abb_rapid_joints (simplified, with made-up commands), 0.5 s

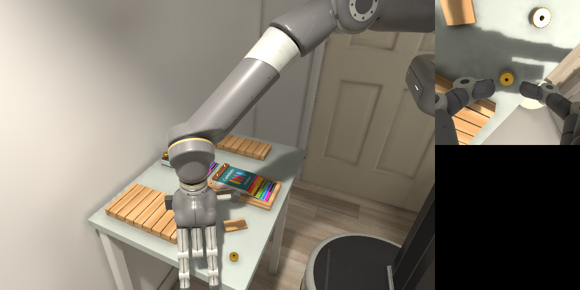R joints -36 78 9 55 -27 56 -85, 591 460 28, 0 0 -100, -46 89 0, 31, tips 0 -28 158, 30 121 160, 0 26 160, -30 121 160. Torso joints 893. Base. Camera 369 869 599, 32 -79 -53, -93 -37 -1
MoveAbsJ [-36.3,78.2,9.5,54.7,-27.3,56.2,-85.4], v10, fine, tool0;
g_MoveTo 31.1;
Set_thumb [0.0,-28.4,158.2];
Set_index [30.3,121.4,159.9];
Set_middle [0.0,26.1,159.8];
Set_ring [-30.3,121.3,160.0];
Set_torso [893.2];
Set_base [0.0,0.0,0.0];

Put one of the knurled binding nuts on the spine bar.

MoveAbsJ [-36.4,79.5,9.5,53.6,-27.3,55.8,-85.3], v30, fine, tool0;
g_MoveTo 30.6;
Set_thumb [0.0,-28.1,158.1];
Set_index [30.3,125.6,155.8];
Set_middle [0.0,25.8,160.0];
Set_ring [-30.3,125.6,155.8];
